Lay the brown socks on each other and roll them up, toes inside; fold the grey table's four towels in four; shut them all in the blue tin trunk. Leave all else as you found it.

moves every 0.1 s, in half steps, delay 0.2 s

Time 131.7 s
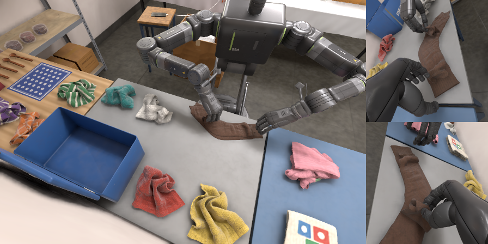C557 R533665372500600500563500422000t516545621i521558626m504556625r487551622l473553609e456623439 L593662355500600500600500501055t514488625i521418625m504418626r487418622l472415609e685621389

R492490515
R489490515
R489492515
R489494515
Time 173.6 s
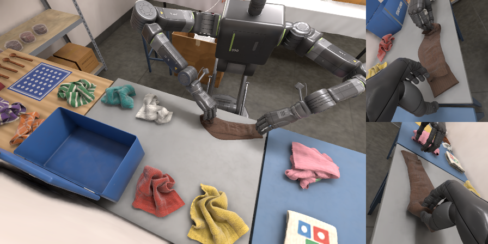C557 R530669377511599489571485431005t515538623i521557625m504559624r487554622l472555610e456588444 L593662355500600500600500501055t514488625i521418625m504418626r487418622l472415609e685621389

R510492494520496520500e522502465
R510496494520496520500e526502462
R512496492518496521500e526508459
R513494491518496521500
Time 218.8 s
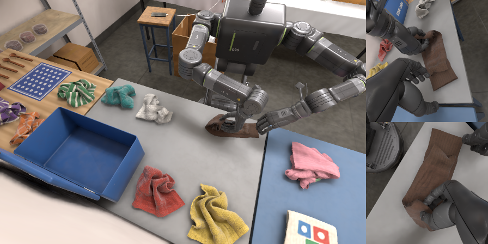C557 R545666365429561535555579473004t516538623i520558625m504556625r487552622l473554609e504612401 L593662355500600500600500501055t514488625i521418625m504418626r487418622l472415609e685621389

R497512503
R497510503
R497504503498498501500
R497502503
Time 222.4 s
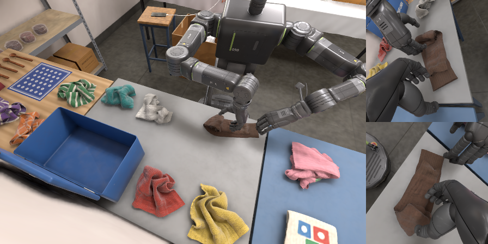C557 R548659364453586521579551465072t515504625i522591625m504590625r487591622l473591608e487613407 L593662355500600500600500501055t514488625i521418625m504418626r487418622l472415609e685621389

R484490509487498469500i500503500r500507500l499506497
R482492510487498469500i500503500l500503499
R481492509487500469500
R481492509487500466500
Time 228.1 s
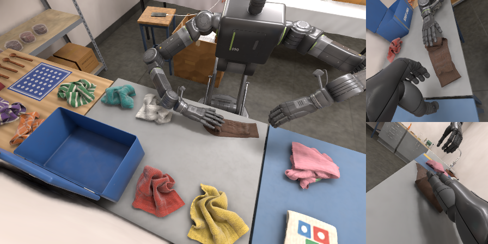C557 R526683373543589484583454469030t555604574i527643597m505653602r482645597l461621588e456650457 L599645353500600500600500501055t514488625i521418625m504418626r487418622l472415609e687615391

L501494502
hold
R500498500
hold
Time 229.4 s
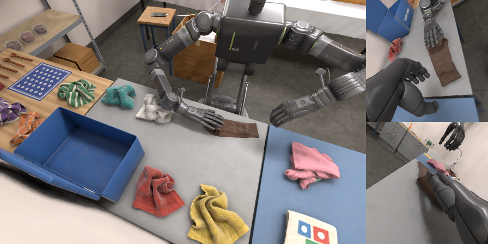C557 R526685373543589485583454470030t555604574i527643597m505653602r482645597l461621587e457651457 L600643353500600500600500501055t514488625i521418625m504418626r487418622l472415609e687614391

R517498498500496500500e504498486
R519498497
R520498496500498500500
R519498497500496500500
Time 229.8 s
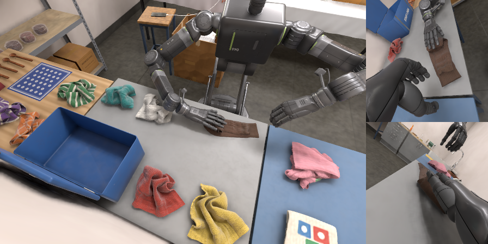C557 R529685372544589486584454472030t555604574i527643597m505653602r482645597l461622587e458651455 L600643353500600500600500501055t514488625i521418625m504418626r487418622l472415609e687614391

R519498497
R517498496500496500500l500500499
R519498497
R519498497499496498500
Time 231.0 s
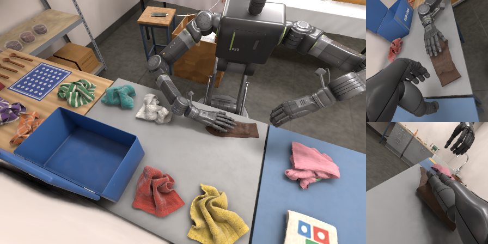C557 R539685370545589488586454477030t555604574i527643597m505653602r482645597l461620589e463654447 L600643353500600500600500501055t514488625i521418625m504418626r487418622l472415609e687614391

R500498503
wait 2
R501498502
R506498500
R510500499
R514500498500498500500
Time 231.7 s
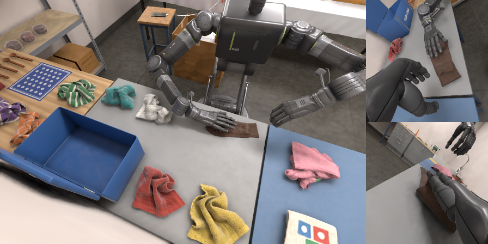C557 R540685370545589488586454477030t555604574i527643597m505653602r482645597l461620588e463654447 L600643353500600500600500501055t514488625i521418625m504418626r487418622l472415609e687614391

R517502498500496500500
R518500500
R518500500500498500500
R519498497500496500500
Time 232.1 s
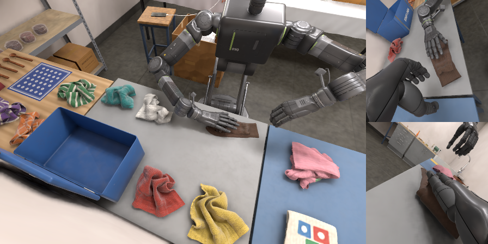C557 R543686369545589489586454479030t555604574i527643597m505653602r482645597l461621588e465654445 L600643353500600500600500501055t514488625i521418625m504418626r487418622l472415609e687614391

R519498497
R520498499499496498500e507498486
R518498500e507498486
R517498498500496500500
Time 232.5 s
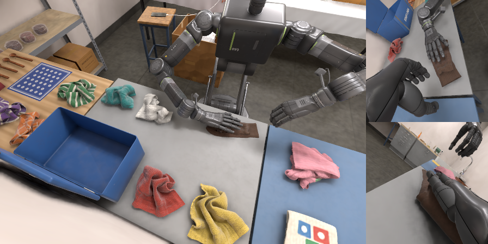C557 R547686368545589490587454481030t555604574i527643597m505653602r482645597l461621588e467655442 L600644353500600500600500501055t514488625i521418625m504418626r487418622l472415609e687614391

R517498498
R520498499500496500500
R520498499
R518498500500496500500
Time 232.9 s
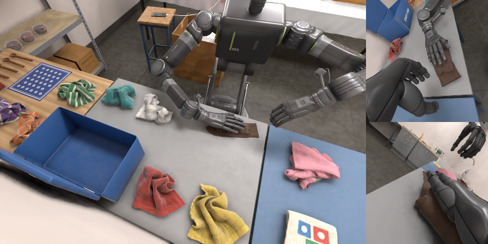C557 R551686368545589491587454482030t555604574i527643597m505653602r482645597l461621588e468655440 L600643353500600500600500501055t514488625i521418625m504418626r487418622l472415609e687614391

R518498500
R517498498500496500500
R519498497
R520498499500496500500
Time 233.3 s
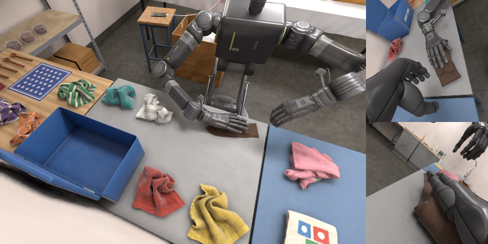C557 R555686368546589492587454484030t555604574i527643597m505653602r482645597l461621588e470656438 L600643353500600500600500501055t514488625i521418625m504418626r487418622l472415609e687614391

R518498500
R516498500499496498500
R511498501
R508498501
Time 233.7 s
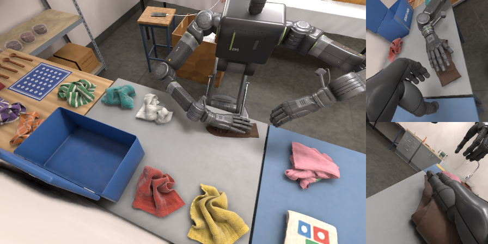C557 R558686367546589494588454486030t555604574i527643597m505653602r482645597l461621588e473656435 L600643353500600500600500501055t514488625i521418625m504418626r487418622l472415609e687614391

hold
hold
hold
hold
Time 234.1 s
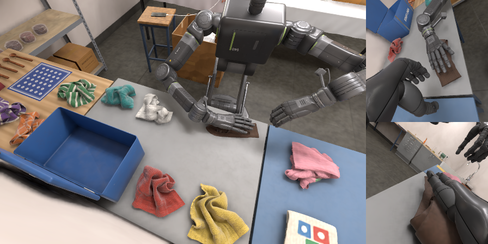C557 R560686367546588494587453487030t555604574i527643597m505653602r482645597l461621588e474657434 L600643353500600500600500501055t514488625i521418625m504418626r487418622l472415609e687614391

hold
R497496503
hold
R498498501
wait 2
R498498501l500500499
R498496501
R497492503l500500499
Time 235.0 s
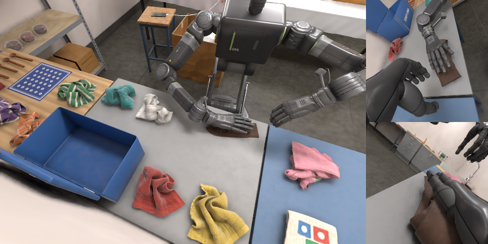C557 R560686367546588494587453487030t555604574i527643597m505653602r482645597l461621588e474657434 L600643353500600500600500501055t514488625i521418625m504418626r487418622l472415609e687614391

R497486503l499503496
R493482504498502501500
R485480505498504501500
R472482508500506500500
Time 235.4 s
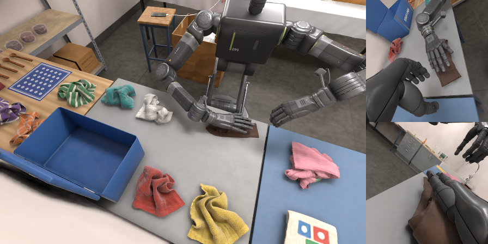C557 R559684367546589493588453487030t555604574i527643597m505653602r482645597l461620589e473656435 L600643353500600500600500501055t514488625i521418625m504418626r487418622l472415609e687614391

R458486510500508500500
R445492513500510500500e463486534
R436494515500512500500
R432496516500512500500
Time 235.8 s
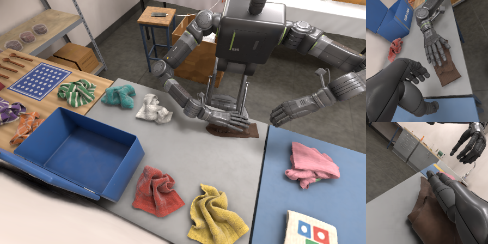C557 R553682368545589491587454483030t555604574i527643597m505653602r482645597l460621588e470654438 L600643353500600500600500501055t514488625i521418625m504418626r487418622l472415609e687614391

R432498516500514500500
R432498516500514500500
R439500515500512500500
R449502512500508500500
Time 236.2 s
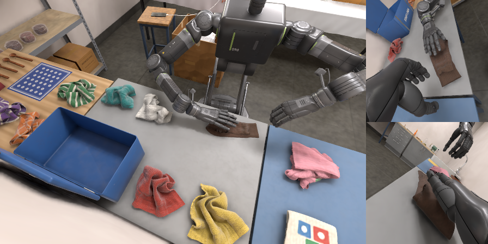C557 R539681370544589487585454475030t555604574i527643597m505653602r482645597l460621588e462652447 L600643353500600500600500501055t514488625i521418625m504418626r487418622l472415609e687614391

R465508509500506500500
R478512505
R488514505
R494516502
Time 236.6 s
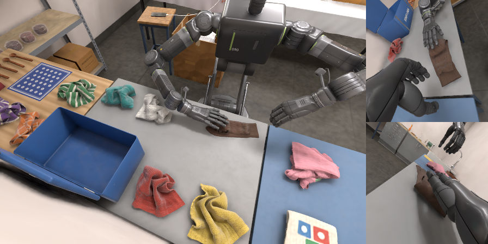C557 R530683372544588484583453470030t555604574i527643597m505653602r482645597l460621588e458651455 L600643353500600500600500501055t514488625i521418625m504418626r487418622l472415609e687614391

R497516503
R500514503e500500500
R500510503
R498508501
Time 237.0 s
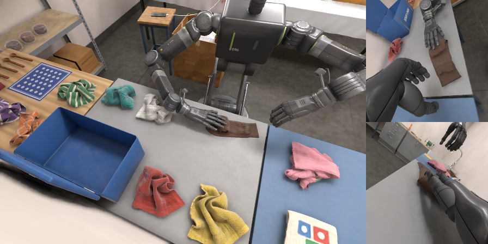C557 R529686373544588484583453470030t555604574i527643597m505653602r482645597l460621588e458652456 L600643353500600500600500501055t514488625i521418625m504418626r487418622l472415609e687614391

hold
hold
hold
hold
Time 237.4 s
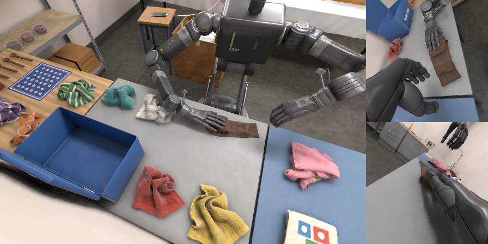C557 R528688373544589484583454470030t555604574i527644597m505653602r482645597l460621588e458652456 L600643353500600500600500501055t514488625i521418625m504418626r487418622l472415609e687614391

R501498502
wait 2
R503498500
R506498500
R510498499
R511498498500498500500
R514498498500496500500
R514498498
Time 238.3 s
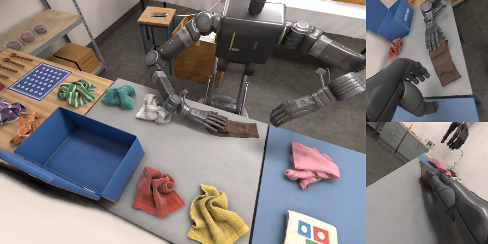C557 R529688372544589484583453470030t555604574i527643597m505653602r482645597l460621588e458652455 L600643353500600500600500501055t514488625i521418625m504418626r487418622l472415609e687614391

R517498498500498500500
R516498497500496500500
R516498497
R514498498500496500500
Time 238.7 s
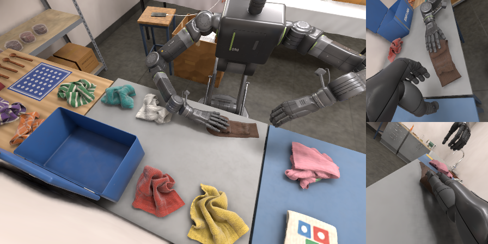C557 R532688372544589485584453472030t555604574i527643597m505653602r482645597l460621587e460653453 L600643353500600500600500501055t514488625i521418625m504418626r487418622l472415609e687614391

R514498498l500500499
R514498498500498500500
R516498497500496500500l500500499
R516498497l500503496
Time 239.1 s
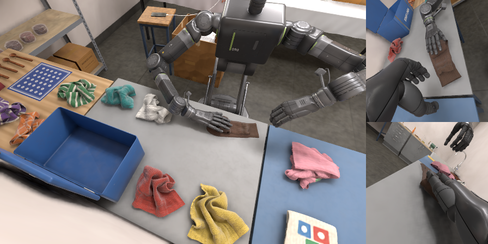C557 R536688371544589487585454474030t555604574i527643597m505653602r482645597l460620588e462654450 L600643353500600500600500501055t514488625i521418625m504418626r487418622l472415609e687614391

R516498497500496500500
R514498498
R517498498500498500500
R517498498500498500500
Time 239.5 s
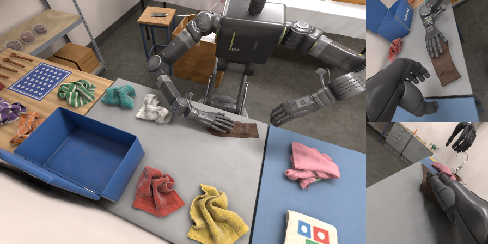C557 R539688370545589488585454476030t555604574i527643597m505653602r482645597l461620589e463655448 L600643353500600500600500501055t514488625i521418625m504418626r487418622l472415609e687614391

R514498498500496500500
R511498498
R510496499l499502497
R506498500
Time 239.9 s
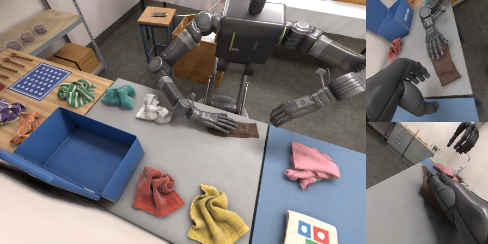C557 R542688369545589489586454478030t555604574i527643597m505653602r482645597l461621588e465655446 L600643353500600500600500501055t514488625i521418625m504418626r487418622l472415609e687614391

R503498500498498501500
hold
hold
hold
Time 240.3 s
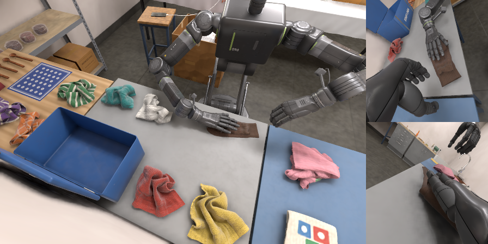C557 R543688369545589489586454479030t555604574i527643597m505653602r482645597l461620588e465655445 L600643353500600500600500501055t514488625i521418625m504418626r487418622l472415609e687614391

hold
R498496501
R498492501
R501486502
R504476499500500503500
R506466498501500504500e493476485
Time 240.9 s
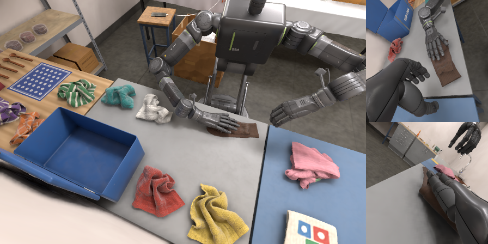C557 R543687369545589489586454479030t555604574i527643597m505653602r482645597l461620588e465655445 L600643353500600500600500501055t514488625i521418625m504418626r487418622l472415609e687614391

R507456496502500506500
R507454496502500506500
R509454495502500509500
R510456494503500513500
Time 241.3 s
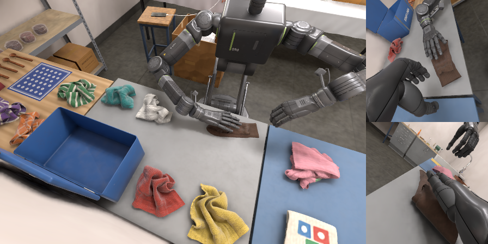C557 R544681368542590490588457478030t555604574i527643597m505653602r482645597l461620588e464650441 L600643353500600500600500501055t514488625i521418625m504418626r487418622l472415609e687614391

R513460491504500517500
R516464491505498522500
R516466491505498525500
R516466491505498527500
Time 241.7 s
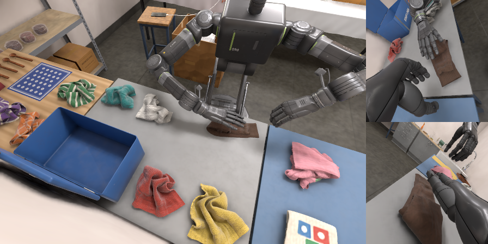C557 R546674367534594492591465477030t555604574i527643597m505653602r482645597l461621588e464645437 L600643353500600500600500501055t514488625i521418625m504418626r487418622l472415609e687614391

R516468491507498526500
R516468491507498526500
R516470491505498525500
R513472491504498523500
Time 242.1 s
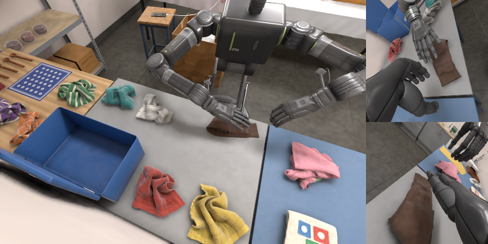C557 R549667365515599497596485478030t555604574i527643597m505653602r482645597l461621588e469634425 L600643353500600500600500501055t514488625i521418625m504418626r487418622l472415609e687614391

R510480494503498516500
R506486498503498510500
hold
hold
